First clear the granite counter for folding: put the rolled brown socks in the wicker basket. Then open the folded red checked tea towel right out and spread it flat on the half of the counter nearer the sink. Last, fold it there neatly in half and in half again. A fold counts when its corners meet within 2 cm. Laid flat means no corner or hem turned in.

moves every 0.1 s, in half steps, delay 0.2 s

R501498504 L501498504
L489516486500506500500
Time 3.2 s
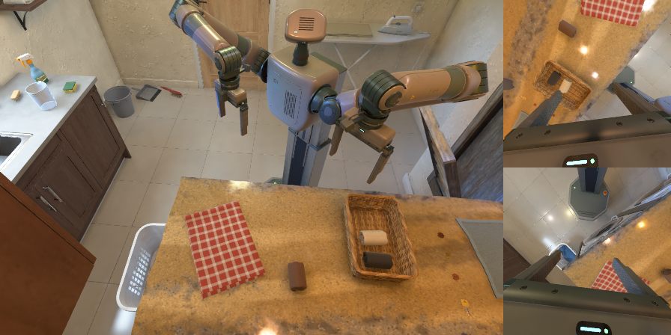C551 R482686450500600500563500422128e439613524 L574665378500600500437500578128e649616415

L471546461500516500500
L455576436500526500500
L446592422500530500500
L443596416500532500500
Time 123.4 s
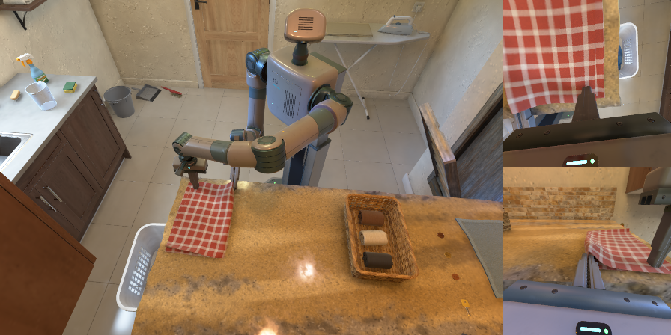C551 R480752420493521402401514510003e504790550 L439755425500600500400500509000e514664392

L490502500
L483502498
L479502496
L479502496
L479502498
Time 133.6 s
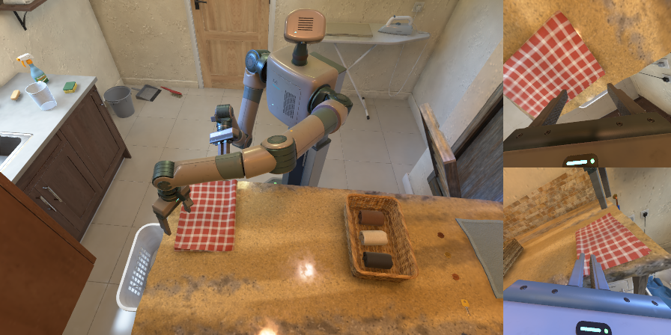C551 R470736433501543410415548522014e486783528 L432732370492600499455495411098e521659388

L477552507508432508500
L485560505503458505500
L493556504
L499538504
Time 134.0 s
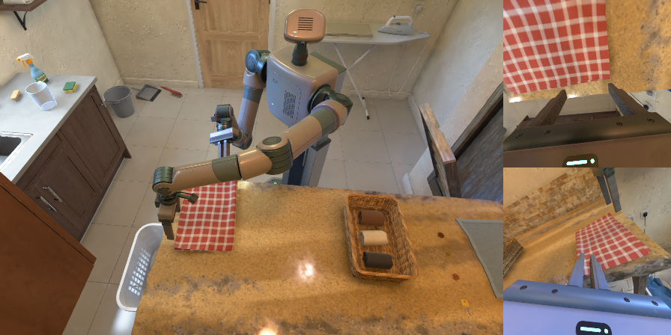C551 R470736433501543410415548522014e486782528 L426740371487599499501499400103e518662389

hold
hold
hold
hold
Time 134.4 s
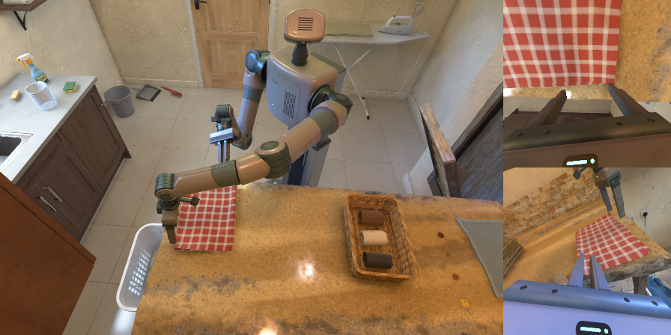C551 R470736433501543410415548522014e486782528 L425747371487599499509500400103e518666389

L502508502
L504518501498500500503
L504524501
L504526499498500500504
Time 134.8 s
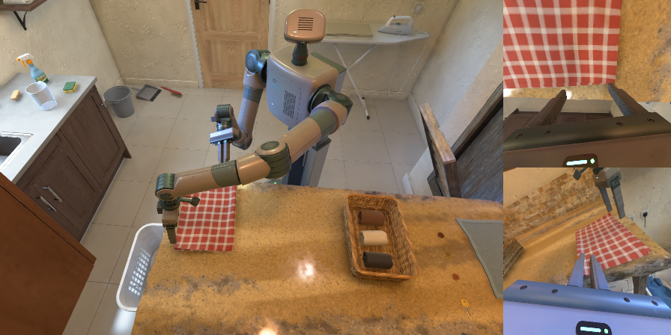C551 R470736433501543410415548522014e486782528 L425748371486599499509500400104e518666389

L503524497500500500500
L503522497
L502518500
L500514502
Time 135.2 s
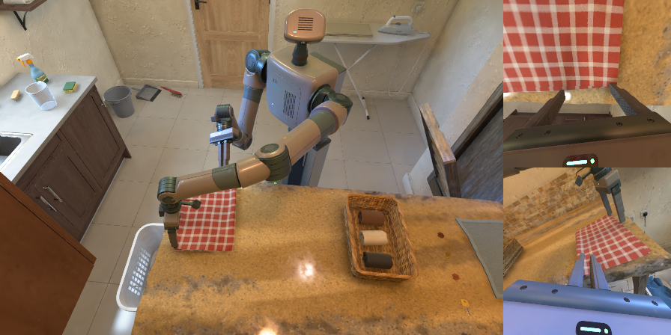C551 R470736433501543410415548522014e486782528 L426753370486599498509499400110e518669388

L502510502
L502504502500500500504
L502502500
L502502500500500500506
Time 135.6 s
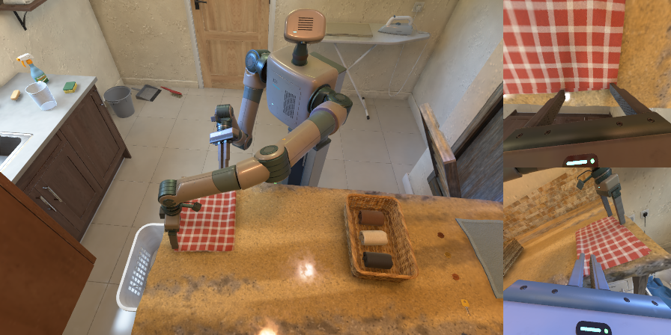C551 R470736433501543410415548522014e486782528 L426755370486599498509499400111e517670388

L502502498
hold
L503502497
hold
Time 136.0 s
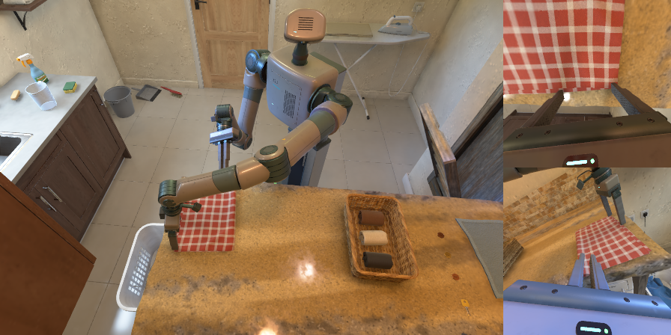C551 R470736433501543410415548522014e486782528 L426755370486599498509499400117e517671388

hold
R499488504500500500518 L502490502
R497478507500500500535 L502472502
R495468507e464484483 L502438502
R498464509500498500517e452482486 L503406505
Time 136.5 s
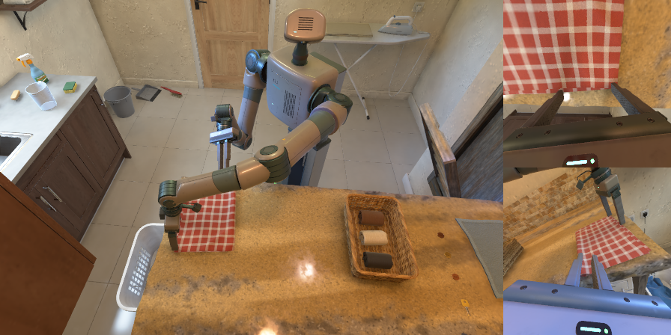C551 R469735433501543410415548522037e486782528 L426754369486599498509499400117e517671388

R498462509e443480490 L516380515
R496464511500500500517e443478490 L526368527
R496464511e443478492 L542368540
R496464509500500500517e443476492 L552372548
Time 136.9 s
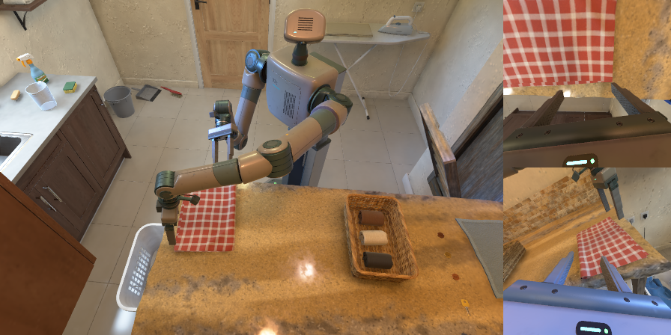C551 R469730434501543410415548522080e480780526 L427740370486599498509499400117e519664388

R496464509e443474492 L559376553
R495466507e447474493 L556382551
R497474507e462480496 L541414538
Re479490498 L524452523
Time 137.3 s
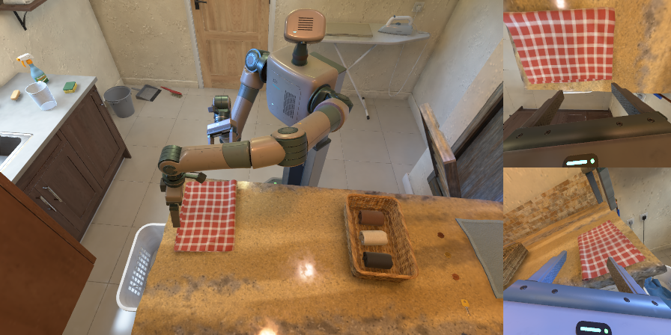C551 R468725435501543410415548522100e471776524 L435720377486599498509499400117e528649386

hold
hold
hold
hold
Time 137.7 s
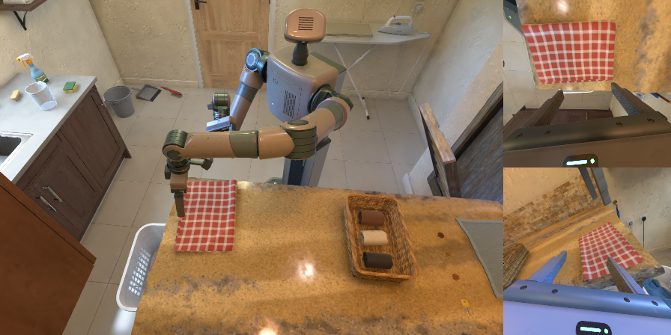C551 R467722436501543410415548522100e466773523 L439711380486599498509499400117e533642386

hold
hold
hold
hold
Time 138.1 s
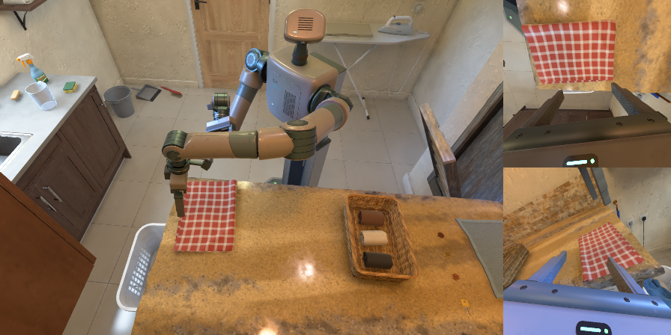C551 R467722436501543410415548522100e466773523 L438712380486599498509499400117e533642386

hold
hold
hold
hold
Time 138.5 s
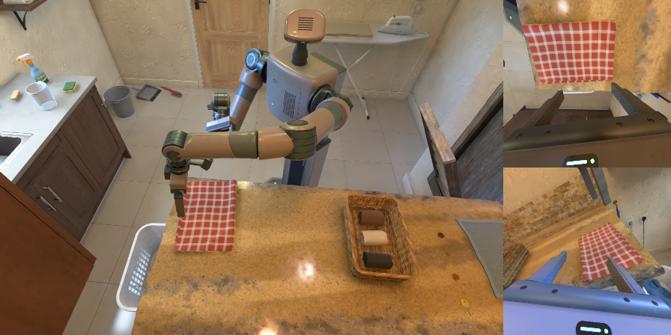C551 R467722436501543410415548522100e466773523 L438712380486599498509500400117e533642386

hold
hold
hold
hold
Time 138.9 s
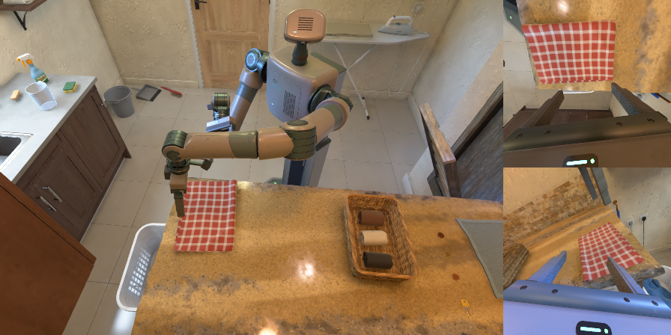C551 R467722436501543410415548522100e466773523 L438712380486599498509500400117e533642386

done
